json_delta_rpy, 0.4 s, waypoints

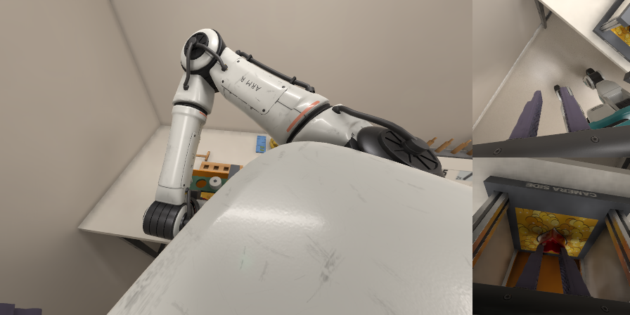R 345 -232 68, 25 -52 -82, 90 43 0, 30. L 339 109 268, 0 0 -100, -34 -94 0, 35. Base. Head -57 46. Camera 114 -67 559, 38 -58 -72, -84 -55 0

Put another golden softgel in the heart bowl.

{"right": {"position": {"x": -1.7, "y": 3.6, "z": 3.5}, "rotation": {"roll": -0.1, "pitch": 0.0, "yaw": 0.0}}, "base": {"forward": -0.2, "left": 0.0, "turn_left": 0.0}, "head": {"pan": 0.1, "tilt": 0.0}}
